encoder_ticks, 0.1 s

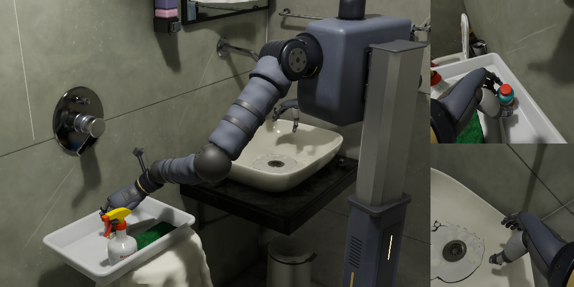R joints 23 53 -50 101 20 -33 41, 554 -252 890, 25 7 -97, 93 27 26, 83, tips 15 -2 125, 21 96 126, 4 96 126, -13 96 122, -27 96 107. L joints -12 49 -12 86 -8 -56 142, 439 575 808, 58 6 -81, 11 -99 0, 40, tips 15 -9 124, 15 -84 126, 6 -43 73, -10 -40 63, -22 -40 57. Torso joints 811. Base. Camera -911 1148 1622, 75 -54 -38, -58 -81 0
2311,2655,1484,3198,2280,1676,2517,83,15,-2,125,21,96,126,4,96,126,-13,96,122,-27,96,107,1916,2605,1910,3031,1959,1412,3668,40,15,-9,124,15,-84,126,6,-43,73,-10,-40,63,-22,-40,57,811,0,0,2048

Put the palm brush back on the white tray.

2311,2656,1484,3198,2280,1676,2517,83,15,-3,124,22,96,126,4,96,126,-13,97,122,-28,97,106,1916,2605,1910,3031,1959,1412,3668,40,15,-9,124,15,-85,126,6,-44,74,-10,-39,64,-22,-40,58,811,0,0,2048
